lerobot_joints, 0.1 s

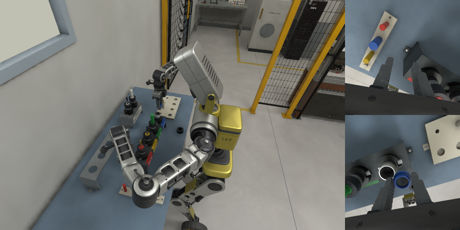R joints 117 54 -103 124 -72 89 -103, 347 -189 219, 0 0 -100, -14 -99 0, 32. L joints 103 59 -98 112 -78 92 -109, 391 246 176, -8 -2 -100, 31 -95 0, 34. Torso joints 390. Base. Camera 84 749 980, 14 -74 -66, -98 -21 3
{"right_j1.pos": 116.7, "right_j2.pos": 53.5, "right_j3.pos": -102.6, "right_j4.pos": 124.0, "right_j5.pos": -72.0, "right_j6.pos": 89.1, "right_j7.pos": -103.3, "right_grip.pos": 29, "left_j1.pos": 103.0, "left_j2.pos": 58.9, "left_j3.pos": -98.0, "left_j4.pos": 111.8, "left_j5.pos": -78.0, "left_j6.pos": 92.2, "left_j7.pos": -109.4, "left_grip.pos": 31, "t1.pos": 390.0, "forward.pos": 0.0, "left.pos": 0.0, "turn_left.pos": 0.0}

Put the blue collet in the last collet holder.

{"right_j1.pos": 116.4, "right_j2.pos": 47.8, "right_j3.pos": -102.1, "right_j4.pos": 121.9, "right_j5.pos": -71.1, "right_j6.pos": 87.6, "right_j7.pos": -105.5, "right_grip.pos": 19, "left_j1.pos": 100.4, "left_j2.pos": 64.8, "left_j3.pos": -102.0, "left_j4.pos": 112.6, "left_j5.pos": -85.5, "left_j6.pos": 86.9, "left_j7.pos": -111.7, "left_grip.pos": 31, "t1.pos": 392.0, "forward.pos": -0.1, "left.pos": -0.1, "turn_left.pos": 0.0}
